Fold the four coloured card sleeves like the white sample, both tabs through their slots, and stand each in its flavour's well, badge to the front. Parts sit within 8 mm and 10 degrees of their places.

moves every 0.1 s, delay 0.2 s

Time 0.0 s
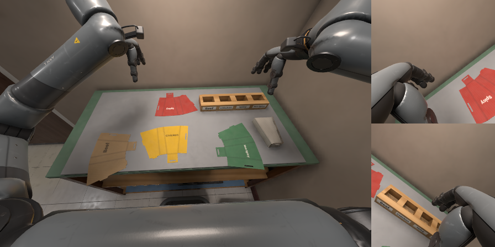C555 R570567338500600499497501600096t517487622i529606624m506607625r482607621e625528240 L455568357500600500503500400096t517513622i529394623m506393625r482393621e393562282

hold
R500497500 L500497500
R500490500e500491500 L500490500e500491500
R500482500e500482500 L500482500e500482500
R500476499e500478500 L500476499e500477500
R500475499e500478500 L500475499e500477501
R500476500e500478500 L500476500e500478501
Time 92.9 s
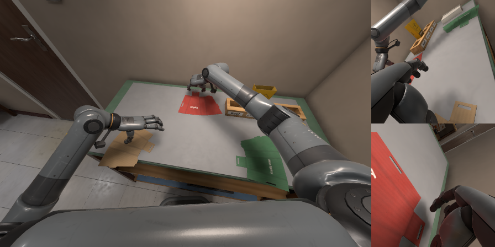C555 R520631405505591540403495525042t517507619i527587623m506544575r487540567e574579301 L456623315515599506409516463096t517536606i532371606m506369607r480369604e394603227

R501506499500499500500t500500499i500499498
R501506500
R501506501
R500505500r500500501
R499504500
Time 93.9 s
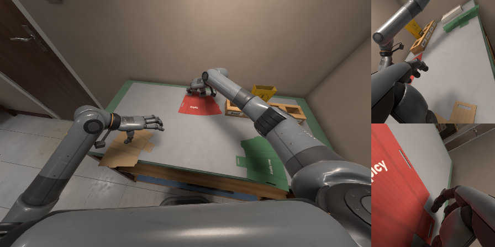C555 R520637405505591540403495524037t517510614i527583616m506544575r487540567e572580300 L456623315515599506409516463096t517536606i532371606m506369607r480369604e394603227

R501502500
hold
hold
R500504500
R500506500t500499501
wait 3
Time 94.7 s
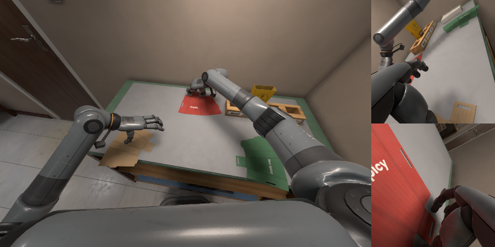C555 R520638406505591541403495524037t517510614i527583616m506544575r487540567e571581301 L456623315515599506409516463096t517536606i532371606m506369607r480369604e394603228

R501508500t501504496i500497496
R501510500t501505494i500495494
Rt501505495
Rt500505497i499494497
Rt500505499i499494499
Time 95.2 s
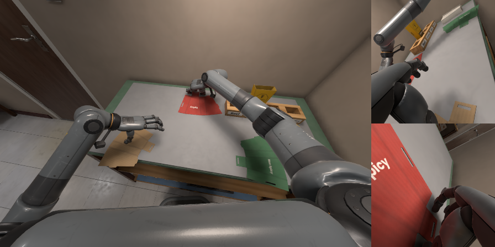C555 R520639406505591541403495524032t517513610i527581611m506544575r487540567e570581301 L456623315515599506409516463096t517536606i532371606m506369607r480369604e394603228

Ri499494500
Rt500505500
Ri499495500
Rt500499500i500499500
Rt501501499i500497499m500500499r500500499
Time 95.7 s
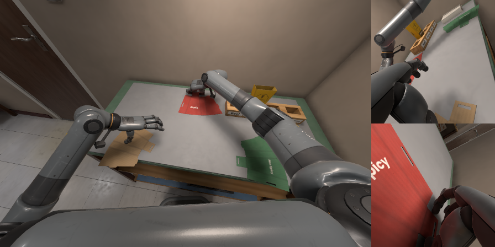C555 R520639406505591540403494524024t517519608i527576609m506544575r487540567e570581301 L456623315515599506409516463096t517536606i532371606m506369607r480369604e394603228

Rt501502499i500496499m500500497r500500497 Lt501500500
Ri500495499 Lt518491506i500497499m500498500
Rt500503499m500500497r500500497 Lt551457509i501494496m500494501r500497499
Rm500500497r500500497 Lt564419494i501493495m500485498r499492497
Rm500500497r500500497 Lt540393470i501492494m500481494r499492497
Rm500500497r500500497 Lt495403460m500490497r499493497
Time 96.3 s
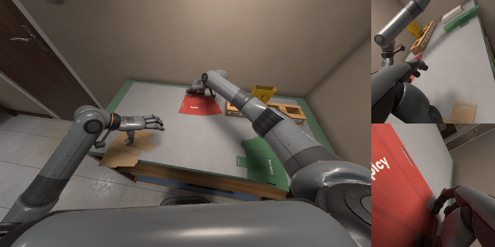C555 R520639406505591540403494524024t517519608i527575609m506544572r487540564e570581301 L456623315515599506409516463096t540524614i532367605m506366608r479368604e394603228

Lt475441473i500497497m500498499
Rm500500497r500501498 Li500498498m500498499r500497498
Lt491493497i500498498r500498497
R502503498 Lt493495498r500498498
R502503493496500500500r500501499 Lm500499499
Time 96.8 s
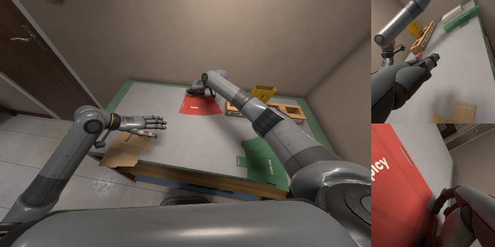C555 R520639406505591540403494524025t517518608i527575608m506544567r487540560e570581301 L456623315515599506409516463031t566401576i533359598m506349603r478358599e394603228

R502504486491500501500 Lm500499498
R502504478487500501500
R503505472483499501500
R504505470481499502500 Lm500499498
R503505470482500502500 Lm500499498
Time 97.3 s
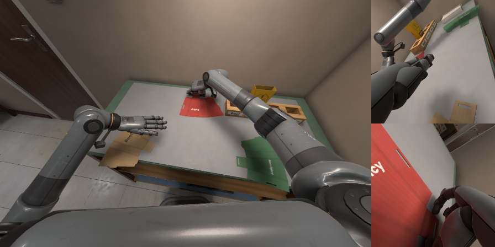C555 R520640400503595530403495525025t516518608i527575608m506544566r487542558e573581300 L456623315515599506409516463028t559397574i533357596m506348603r478355597e394603228

R503506474484500501500e507498499 Lm500498497
R502505480488499501500
R502505488493500500500 Lm500497496
R501504495
R501500498500500499500
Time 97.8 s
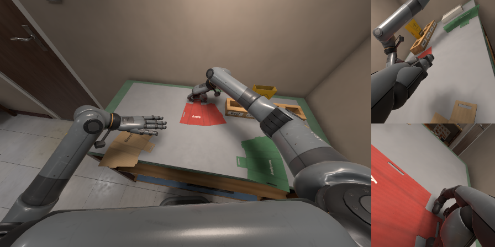C555 R521640386500600503403499525025t516518607i527575609m506544566r487542558e576580300 L456623315515599506409516463027t559397574i533357596m506350605r478356597e394603228

R501497498503500499500
R502495496504503499500
R502494494502507500500
R502496490501511500500t502504500
R503499487501515500500
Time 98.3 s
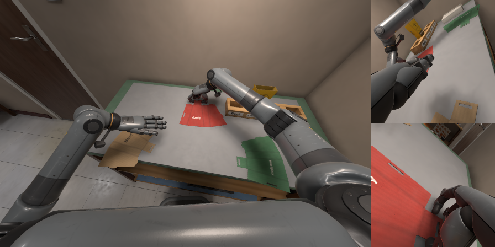C555 R522639384501600504404500527025t516518608i527575609m506544566r487542558e580581297 L456623315515599506409516463027t559397574i533357596m506350605r478355597e394603227

R504501482500519500500
R505500478500523500500 L501502500
R505500473500526501500 L507511503
R504500471500526501500 L514521506
R504501470499525501500 L518528508
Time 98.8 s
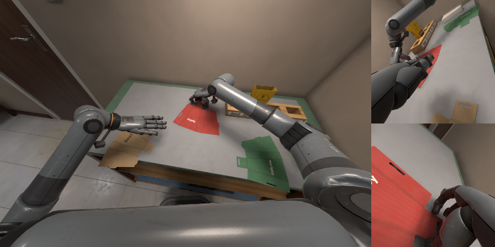C555 R524638374503600505420499559025t517518608i527575609m506544566r487542558e595587285 L456623315515599506409516463027t559397574i533357596m506350605r478355597e395604228

R503501471499524500500 L518530509
R503501473500522500500 L516525507
R502500477500518500500 L511517505
R501499486500510500500 L506508502
hold
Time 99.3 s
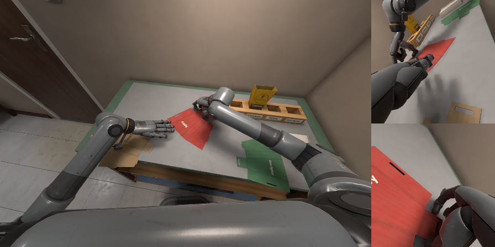C555 R525638360504600503449499586025t517518608i527575609m506544566r487542558e599594274 L464636319515599505409516463027t559397574i533357596m506350605r478356597e399607231

L500501500
L500500500500501501500
L500500500
L500500500500500500500
R500501500
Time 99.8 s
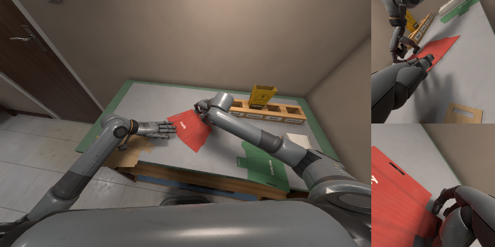C555 R526638357504600503457499590025t517518608i527575609m506544566r487542558e600596271 L466639320515599506408516463027t559397574i533357596m506350605r478356597e400608232

Re500498500 Le502499498
Re499495499 Le503495498
Re498492498 Le503491497
Re497490497 L500501500e503488497
R500501500e497489497 Le503486497
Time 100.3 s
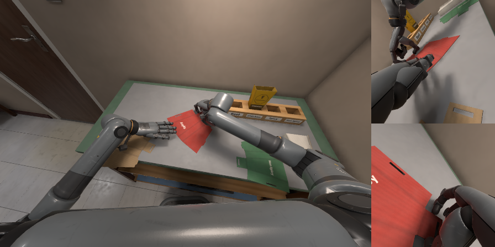C555 R526640357504600503457499590025t517518608i527575609m506544566r487542558e600597271 L466640320515599506408516463027t559397574i533357596m506350605r478356597e400608231

Re497487496 Le503484497
R500501500500501500500e496487496 Le503483497
R500500500e496487496 Le504484497
Re497488497 L500500500e503486498
Re497489497 Le503487499
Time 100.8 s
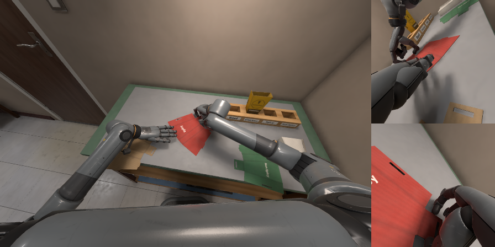C555 R526649357504600503458499591025t517518608i527575609m506544566r487542558e598599270 L466649320515599506408516463027t559397574i533357596m506350605r478356597e402610230

Re498492498 Le502490499
R500499500 L500499500
hold
hold
R500501500499500501500
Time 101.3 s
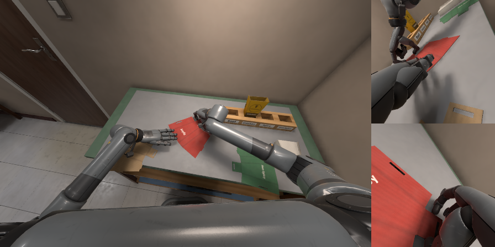C555 R526656357504600503458499591025t517518608i527575609m506544566r487542558e596601269 L466656320515599506408516463027t559397574i533357596m506350605r478356597e403611230

R501504500499500502500
R501506500498500503500
R500506500498500503500
hold
R500503500
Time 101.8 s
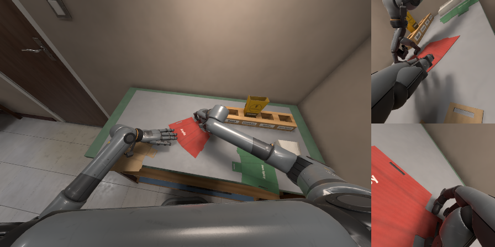C555 R526657356501600501458500591025t517518608i527575609m506544566r487542558e597601268 L466656320515599506408516463027t559397574i533357596m506350605r478356597e403611230

hold
hold
R500502500t500502500i500498500 L502512502
R500500500t500499500i500499500 L504523504
R500498500i500501500 L503524504
R501495500t500498500i500502500 L501519502m500497497
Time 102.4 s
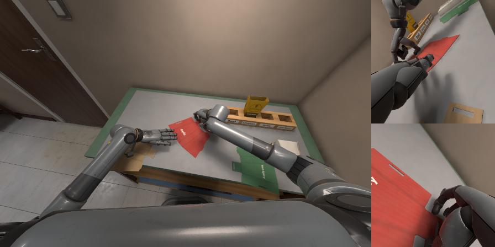C555 R526657357500600500458500591025t517518608i527575609m506544566r487542558e597601269 L466658320514599506408516463027t559397574i533357596m506350605r478356597e403611230

R501489499t500497501i500504501m500500501r500500501 L500513499m500499499
R500485500t500493507i501507507m500500505r500499504 L500509499m500501501
R500482502m500500506r500499505 Lm500501501r500502502
R500481501t500496504m500500506r500499505 Li500502503m500502502
R500487501i500501501m500500504r500499504 Li500503503m500503503r500503503
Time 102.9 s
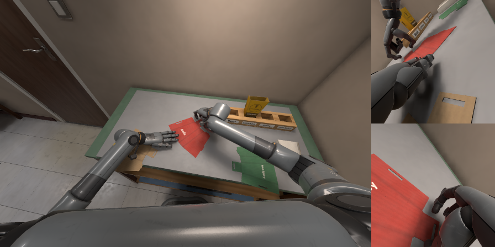C555 R526653357500600500458500591031t517514610i527579612m506544567r487541560e598600269 L467664322517598508409519463031t559397574i534356594m506343597r478354595e405612230

Rm500500503 Li500503504m500503503
Rr500500502 Lm500504504
Li500503504m500505504r500503503
Li500502502m500505504
Lm500503502r500503503
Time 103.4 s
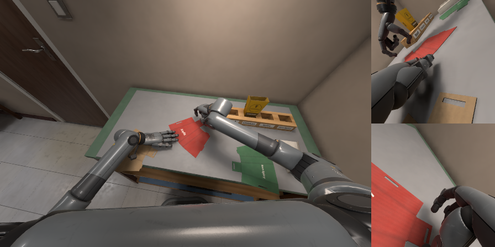C555 R526647357500600500458500591037t517510614i527583616m506544574r487540566e599599270 L467664322518598508409520463030t559397574i533356595m506344598r478355596e405612230

R501501501 Lm500506505r500503504
Li500504504m500509508r500502503
Lm500506507r500503504
R500501501 Lm500506507r500504504
Li500504504m500506507
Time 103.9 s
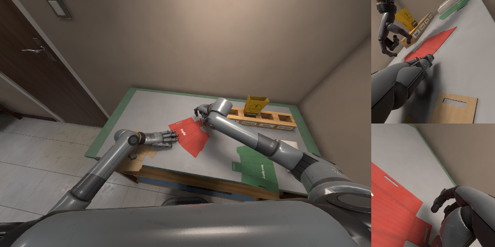C555 R526647357500600500458500591037t517510614i527583616m506544575r487540567e599599270 L467664322518598508409520463029t559397574i533356595m506346597r478355596e405612230

Li499504505m500506507
Re496503497 Lm500506508r501504505
Re487514490
Re480524485 Lm500507508
Re476527484 Lm500505506
Re473525484 Lm500507507
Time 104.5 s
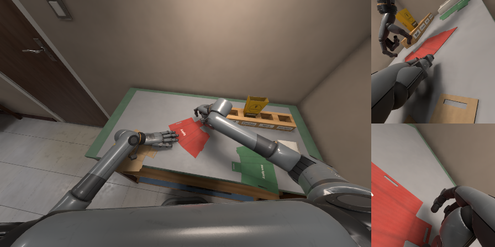C555 R526648357500600500458500591037t517510614i527583616m506544575r487540567e596602268 L467665322518598508409520463029t559397574i533357596m506346599r478356597e405612230

R501501501e470522485 Lm500507508r500503503
R501501501e474517488
Re486509494
Lm500507508
hold
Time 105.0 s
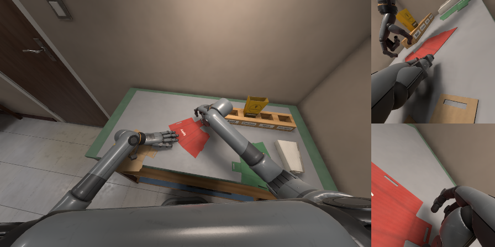C555 R526648357500600500458500591037t517510614i527583616m506544575r487540567e582614260 L467664322518598509409520463029t559397574i533358597m506346599r478356597e405612230

Lm500508509r500502503
hold
R493502500t500505494i500495493 Lm500509510
R481504499499500500500 Lr500502502
R468506497t500504495i500496495 Li500503503
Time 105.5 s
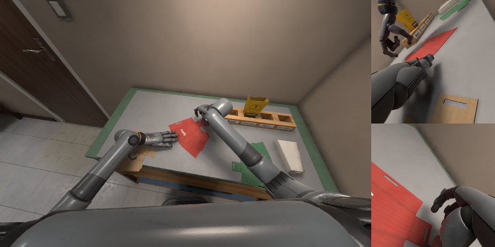C555 R526648357500600500458500591037t517510614i527583616m506544575r487540567e582615260 L467664322518598509409520463029t559397574i533358597m506346600r478356598e405612230

R458507496499501499500t500503500i500497500 Lm500509510
R450509495t500501499i500499499
R446510495498501500500i500500499 Li500502503
R449509495e473498513 Lm500510510
R456509495499500500500e485493518
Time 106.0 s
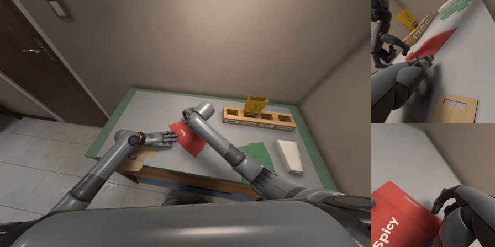C555 R505652354501600499459502591028t517516608i527576609m506544575r487540567e571616263 L467664322519598509409520463029t559397574i533358597m506346600r478356598e405612230

R470511497e493493515 Li500502502
R484515499e495497507
R495513499 Lm500510510
R500507497500500500500 Lr500502501
R503504496 Lm500511511
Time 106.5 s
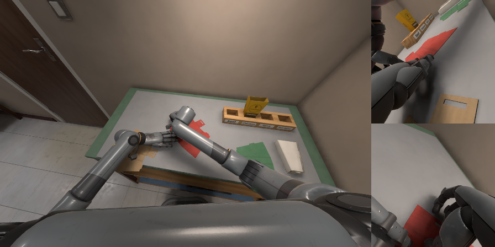C555 R488658352501600497459503591028t517516608i527577608m506544575r487540567e562615270 L467664322519598509409520463029t559397574i533357597m506346600r478356598e405612230

R504504495i500500501 Lr500501501
R504503495 Lr500503503
R504503495i500499501
R503503496i500497500 Lr500501501
R503503497
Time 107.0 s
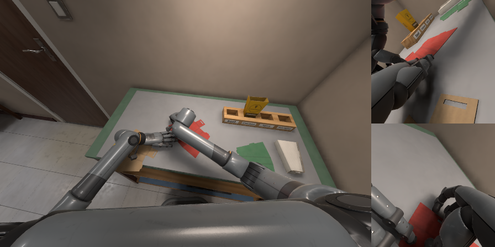C555 R488658350501600498459502591029t517516607i527580609m506544575r487540567e563615269 L468664322519598509409521463028t559397574i533358597m506346600r478357598e406612230

R502501498i499494499 Li500502501
R502499498i499492499 Lm500512512r500501502
R502496498i499491499
R502493497i499490498 Li500503503
R503490496i499489498
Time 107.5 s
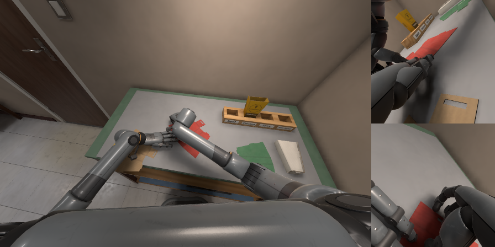C555 R489657349501600497459503591030t517516607i527582610m506544575r487540567e564616268 L468664322519598509409521464028t559397574i533358596m506346600r478356597e406612230

R505488493i499488497
R506489489i499487497
R508491486i499487496 Lm500513513r500501501
R510495483
R511500481
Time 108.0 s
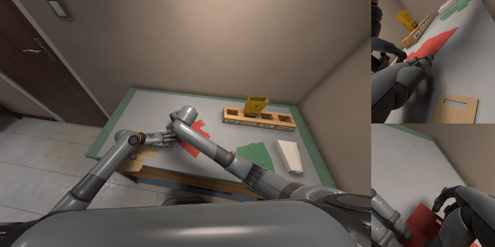C555 R490650347501600498459502591028t517516607i527578609m506544575r487540567e565616267 L468664322519598509409521464028t559397574i533358597m506346600r478356598e406612230

R510502483i500497500 Li500502503
R508503486i500500501
R505504489i500502502 Li500502503m500513513r501500500
R504506492i500503502 Li500501502
R503507494i500503501 Li500501501
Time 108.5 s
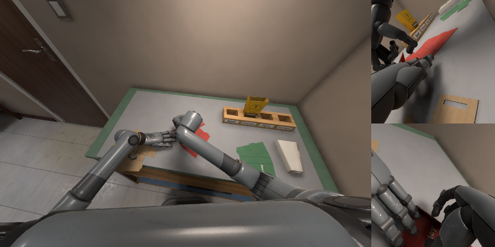C555 R494649338501600497459503591024t517516607i526570607m506544575r487540567e570618261 L467664322519598509409521463028t559397574i533358597m506347601r478357598e405612230

Ri500502501 Li500501501m500514513
R500498501i500501501 Li500500501r500499499
R498482505i500501502 Li500501501m500514514
R505478501500496500500 L498508499m500514514r500499499
R519489489501489501500 Li500501501
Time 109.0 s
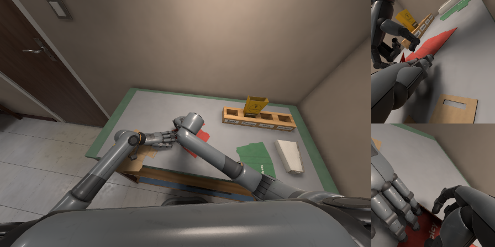C555 R494646337501600497459503591027t517516607i527576609m506544575r487540567e571618260 L467664322519598509409521463029t559397574i533357597m506346600r478356597e405612230

R534501476501482501500i500500499 Lm500515514
R542504469502477501500e557486471
R544508467502475502500
R543511468502475502500 Lm500515514
R535517473501480501500
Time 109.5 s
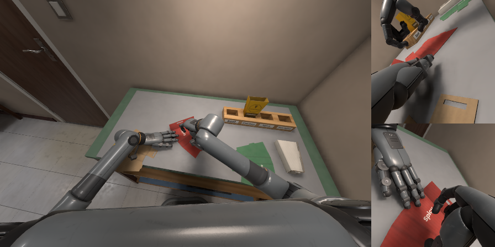C555 R509644326500600501435499576028t517516607i527577609m506544575r487540567e587615252 L467664322519598509409521464028t559397574i533357597m506347601r478355597e405612230

R522526483500487501500
R511529493500494501500
R504525499 Lm500515514
R500517502
R496507503
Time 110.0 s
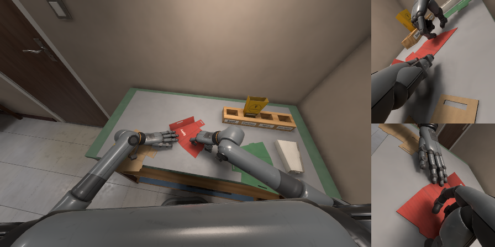C555 R522656316497600502418496557028t517516607i527577609m506544575r487540567e606604239 L467664322519598509409521463028t559397574i533357597m506347601r478355597e405612230

R495505504
R493505506
R492505507
R492505506t500501500
R494505505 Lm500516515
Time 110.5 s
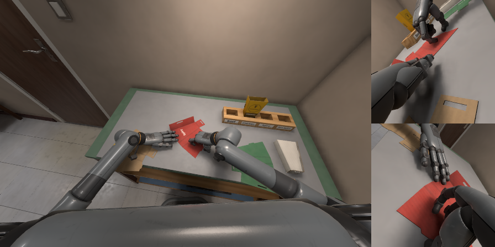C555 R520658317497600502418497557028t517515608i527577609m506544575r487540567e604606240 L467664322519598509409520463028t559397574i533357597m506347601r478355597e405613231

hold
R496505503 L497509499
Rt500503500
hold
R497504502
R500503501t500504499
R501501501 Li500500499
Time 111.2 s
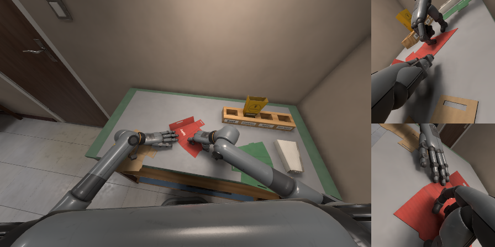C555 R519657318498600502418497557030t517514608i527577609m506544575r487540567e603607242 L467664322519598509409521463028t559397574i533358597m506347601r478355597e405613231

R500498501 Li500500499
R499494502500501500500t500503500 L498508499i500501500
R499490502499502498500 Li500500501
R497487504497503495500
R495484506494503493500
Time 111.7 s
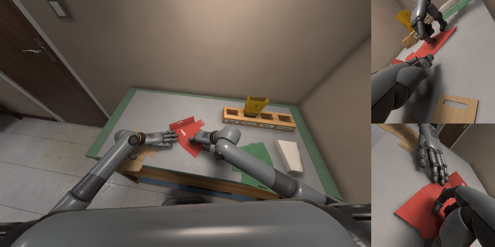C555 R520656317498600502418497557027t517516608i527577609m506544575r487540567e604606241 L467664322519598509409521463028t559397574i533358596m506347601r478355597e405612230

R493481510493503491500
R490480513492504489500 Li500500499
R487481516490504488500 Li500499499m500517515
R485483519490505488500 Li500500499
R484486520490505489500 Li500501501
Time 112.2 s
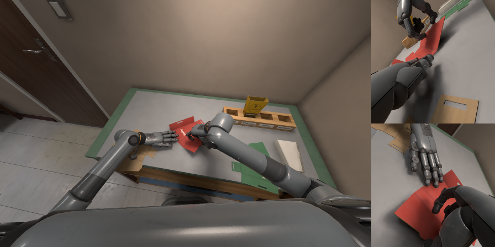C555 R518647321513599490423517561028t517515608i527577609m506544575r487540567e599607253 L467664322518598509409520463028t559397574i533357596m506347601r478355597e405613230

R483490521491504489500t500502499
R483494521491503490500
R484498519492503491500
R492499514496505497500
R504497506503508507500
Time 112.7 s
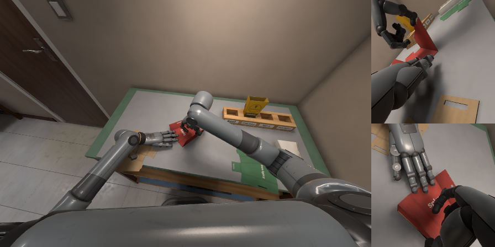C555 R511641330531591471433542561027t517517607i527577609m506544575r487540567e584605276 L468664322519598509409521463028t559397574i533357596m506347601r478355597e405612230

R514496500510510517500
R520495497513512523500t501500500 Lm500516516
R523495497514515525500t500499500
R525497498514517525500
R528501501510520523500
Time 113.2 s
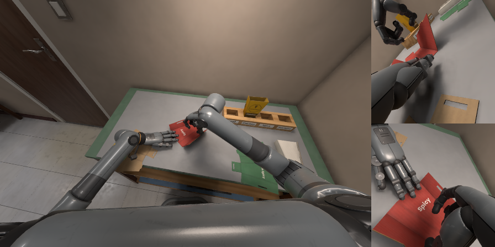C555 R514639332504598479438519576026t517517607i527577609m506544575r487540567e588607268 L467664322519598509409521464028t559397574i533357596m506347601r478355597e405612230

R532508504505524520500e501512439 Lm500517516
R533514506500527517500
R533519506497529516500t500499500
R526524508497525513500 Lm500518515
R515531509498518508500
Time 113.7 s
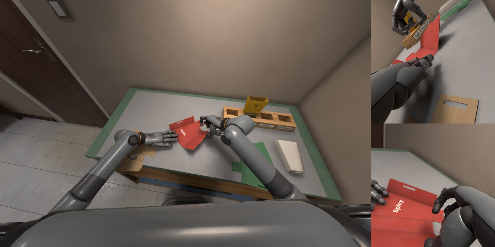C555 R529642334463593499475492596027t517516607i527577609m506544575r487540567e594614235 L467664322519598509409521463028t559397574i533357596m506347602r478355597e405612230

R502530512498510504500 Lm500516514
R491522515
R487513517
R486507517500500500500
R488499515
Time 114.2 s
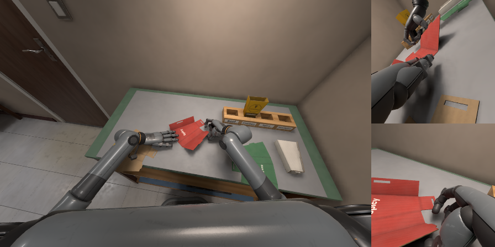C555 R532654339453588505499494600028t517516607i527577609m506544575r487540567e584618227 L468664322519598509409521463028t559397574i533357596m506347602r478355597e405612230

R490492513
R492488510
R493488509
R492489510
R492491511t501500500 Lm500515514
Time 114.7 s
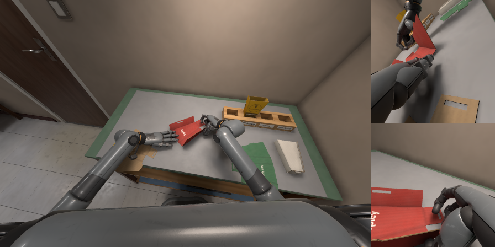C555 R526652346453588505499493600028t517516608i527577609m506544575r487540567e580620235 L468664322519598509409521463028t559397574i533357596m506347601r478355597e405612230

R490493513
R486495517
R485496518
R487496516
R490495513
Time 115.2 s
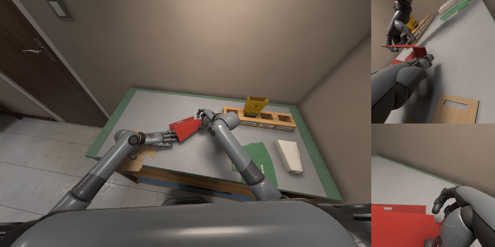C555 R520647353453588505498493600028t517515608i527577609m506544575r487540567e577621243 L467664322519598509409521463028t559397574i533357596m506347601r478355597e405612230

R491495512500499499500
R493496511
R495497509501499499500
R495500507499494495500 Lm500516515
R493504505497485487500
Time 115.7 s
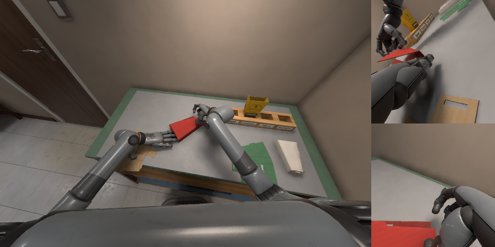C555 R516644359454589505497493600028t518515608i527577609m506544575r487540567e574620251 L468664322519598509409521463028t559397574i533357596m506347601r478355597e405612230

R491508502496476481500
R491509500496470478500
R491508498498467478500
R491506497500465479500t499500501
R492505496502466483500
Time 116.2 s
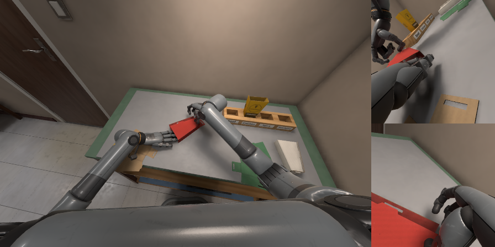C555 R513647359484598488459505591028t518516608i527577609m506544575r487540567e578613266 L468664322519598509409521463028t559397574i533357596m506347601r478355597e405612230

R493503495503467489500
R495502496502475495500
R498501499501489498500
R500501501500498500500 Lm500516516
hold
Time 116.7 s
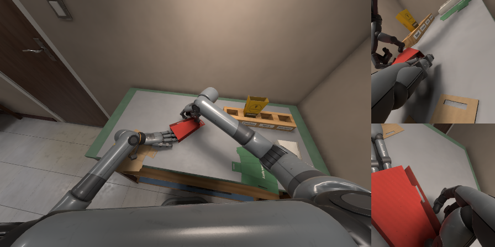C555 R510649357513599491419516557028t517516608i527577609m506544575r487540567e579604280 L468664322519598509409521463028t559397574i533357596m506347601r478355597e405612230

Rt500500499
R500501500500497500500 Lm500518516
R499501499500490500500 Lm500519517
R498502498500486500500 Lm500518516
R498502497500485500500 Lm500516515
